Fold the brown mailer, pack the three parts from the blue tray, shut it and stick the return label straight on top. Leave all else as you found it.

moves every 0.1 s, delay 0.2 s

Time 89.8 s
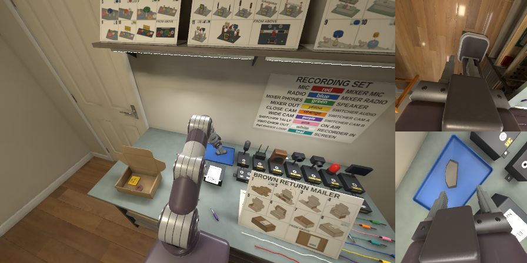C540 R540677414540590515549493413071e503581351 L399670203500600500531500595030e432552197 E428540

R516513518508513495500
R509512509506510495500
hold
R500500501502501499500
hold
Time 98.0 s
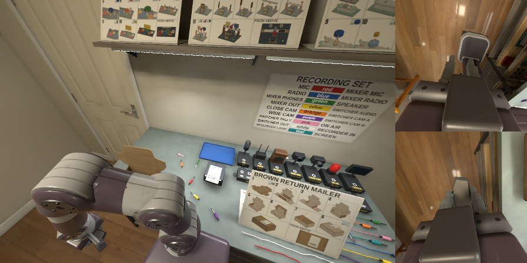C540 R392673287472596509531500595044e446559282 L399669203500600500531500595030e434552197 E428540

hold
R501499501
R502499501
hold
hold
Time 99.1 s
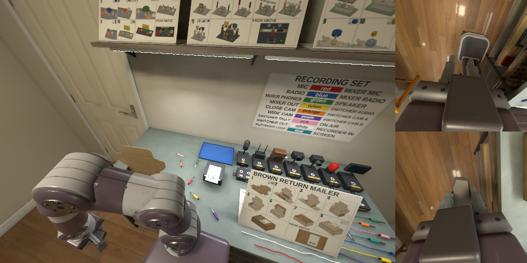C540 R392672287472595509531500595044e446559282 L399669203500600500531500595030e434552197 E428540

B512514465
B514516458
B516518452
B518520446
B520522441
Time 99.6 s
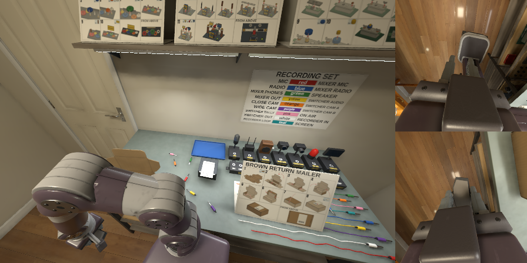C540 R392672287472595509531500595044e446559282 L399669203500600500531500595030e434552197 E428540

B522524436
B524526431
B526527427
B527528423
B528530420
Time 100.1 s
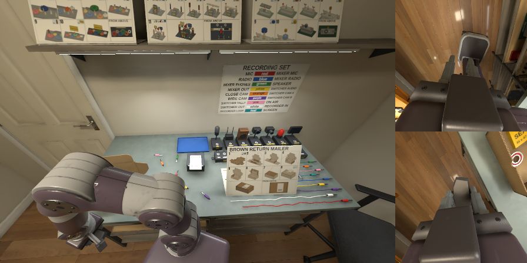C540 R392672287472595509531500595044e446559282 L399669203500600500531500595030e436552197 E428540

B529531418
B529531416
B530531414
B530531414
B530531414
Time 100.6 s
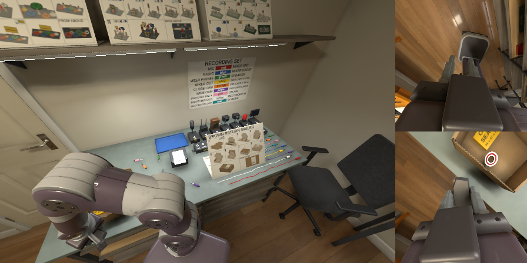C540 R392672287472595509531500595044e446559282 L399669204500600500531500595030e437552197 E428540

B530531414
B530531416
B529531418
B528530420
B527528424
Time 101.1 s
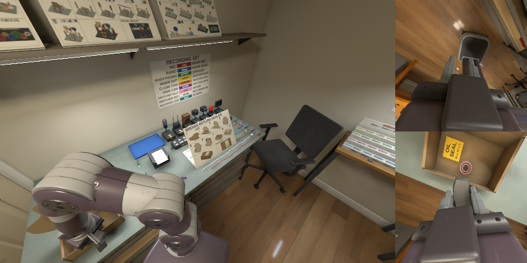C540 R392672287472595509531500595044e446559282 L399669203500600500531500595030e437552197 E428540

B526527427
B524525431
B522524435
B520522441
B518520447
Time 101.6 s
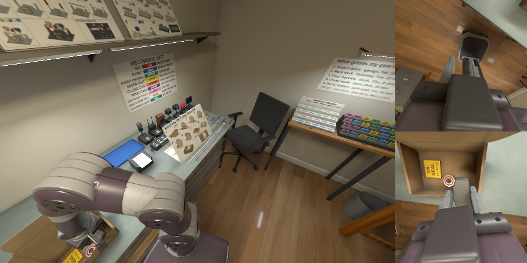C540 R392673287472595509531500595044e447559282 L399669203500600500531500595030e437552197 E428540

B516518453
B514516459
B512513465
B509510472
B507508479
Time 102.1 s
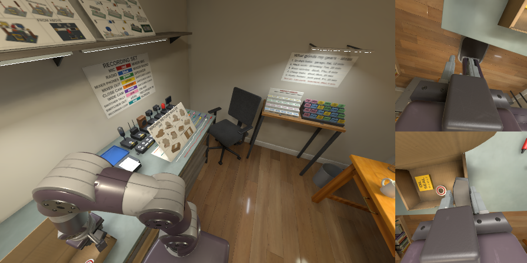C540 R392673287472595509531500595044e447559282 L400669203500600500531500595030e436552197 E428540

B504505486
B502503494
hold
hold
hold
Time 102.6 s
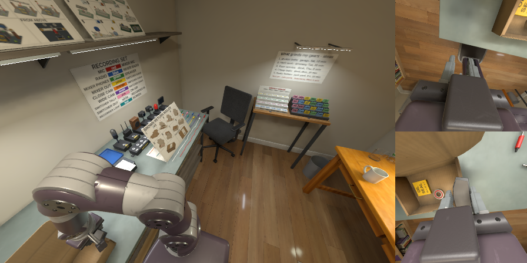C540 R392672287472595509531500595044e446559282 L400669203500600500531500595030e435552197 E428540

hold
E512500
E536500
E569500
E601500
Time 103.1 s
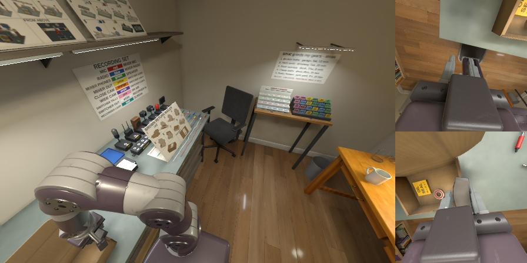C540 R393673289472595510533500594044e447559283 L399669206500600500533500595030e433552199 E429540

E628500
E644500
E649500
E641500
E623500
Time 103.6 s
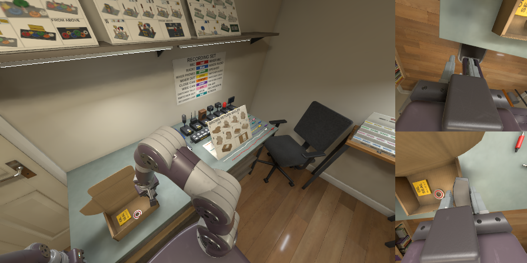C540 R445672339482595524580500560044e487559304 L403669266500600500580500560030e428552241 E463540

E593500
E558500
hold
hold
hold
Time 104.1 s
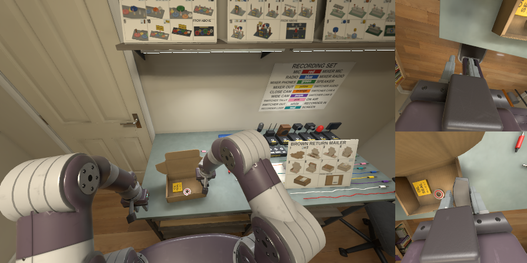C540 R511672352497595530600500510044e528559300 L438669312500600500600500510030e446552277 E495540

hold
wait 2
R491501503501499500505
R481506508502499500500
R473515512503498500500
R471524513503498501500
